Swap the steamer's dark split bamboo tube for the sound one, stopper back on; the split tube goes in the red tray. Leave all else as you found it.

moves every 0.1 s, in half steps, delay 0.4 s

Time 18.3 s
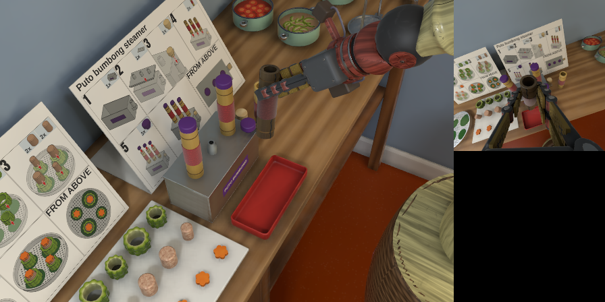C550 R511661418440570540571522567032e627557345

R503552513469520486500
R503552513469520486500
R504550511471520487500
R503550508470520489500
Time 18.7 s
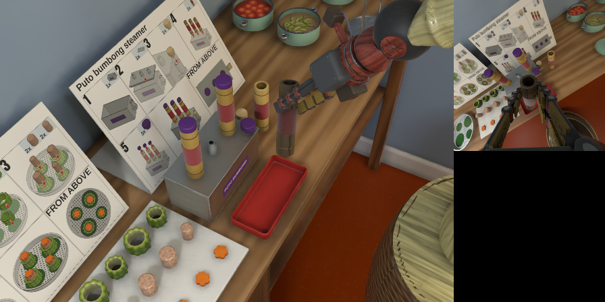C550 R518671418454582533583528548032e623557345

R501550507470520489500
R501548507470520489500
R500548509469522491500
R499548506470522494500
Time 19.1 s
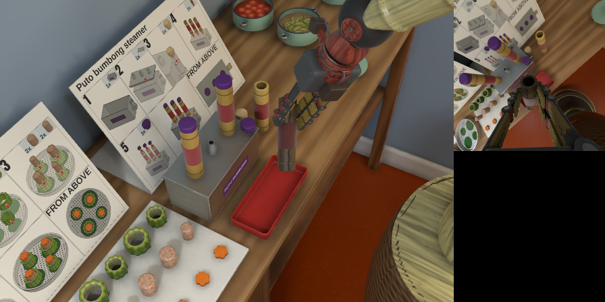C550 R518683420467593518592528528032e606553356

R500548504470520494500
R500548504470522494500
R497546505470522494500
R498546504469522495500
